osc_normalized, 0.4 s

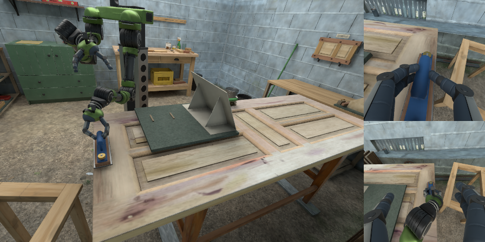R 498 465 1158, 32 76 -57, 92 -39 0, 124, tips 0 -71 146, 12 70 147, -12 70 146. L 595 595 885, 32 78 -54, 92 -40 -3, 18, tips 0 15 142, 12 -18 145, -12 -21 146. Base. Camera 904 1235 1373, -73 -47 -51, -58 80 10

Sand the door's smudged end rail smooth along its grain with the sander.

[0.000, 0.000, 0.000, 0.000, 0.000, 0.000, -0.97, 0.000, 0.000, 0.000, 0.000, 0.000, 0.000, 0.000, 0.000, 0.000, 0.433, 0.758, -0.001, 0.000, 0.000, 0.000, 0.96, 0.000, 0.000, 0.000, 0.000, 0.000, 0.000, 0.000, 0.000, 0.000, 0.000, 0.000, 0.000]
